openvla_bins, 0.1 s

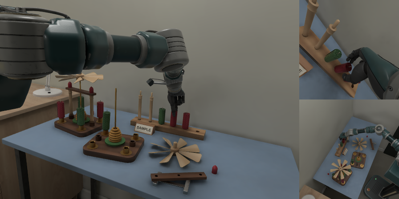R 118 58 1055, 11 96 26, 16 -27 95, 42, tips 15 18 125, 24 75 126, 6 76 125, -10 40 66, -21 39 59. Base. Camera 1248, 6 -96 -28

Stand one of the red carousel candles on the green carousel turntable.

128 129 128 128 128 128 113 128 128 128 128 128 128 128 128 128 128 128 128 128 128 128 128 128 128
